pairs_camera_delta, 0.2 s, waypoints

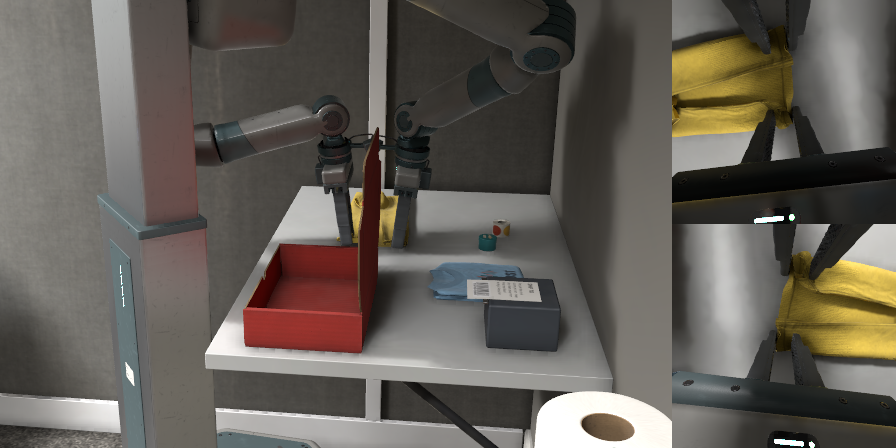R 129 30 1785, -11 91 40, 13 -39 91, 25. L 23 23 1803, 13 91 38, -11 40 -91, 29. Base. Camera 634, 0 -94 -33

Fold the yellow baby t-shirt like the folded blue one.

R: position x=+1 y=+1 z=+2 rotation rx=+0.0 ry=+0.0 rz=+0.1 grip=-7 | L: position x=+0 y=+1 z=+5 rotation rx=-0.5 ry=+0.0 rz=+0.1 grip=-4 | base forward=+0 left=+0 turn_left=+0.0
